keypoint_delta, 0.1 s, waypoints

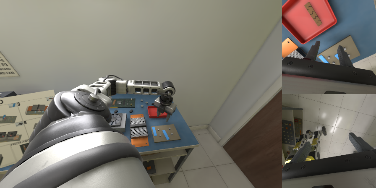R 394 220 -258, 0 100 0, 54 0 -84, 110. L 135 455 392, 2 100 2, 76 0 -65, 51. Base. Head 57 36. Camera 1362, 0 58 81, 100 0 0

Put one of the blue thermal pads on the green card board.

R500501500 L501503467501501477502501524 B500500500 E499500
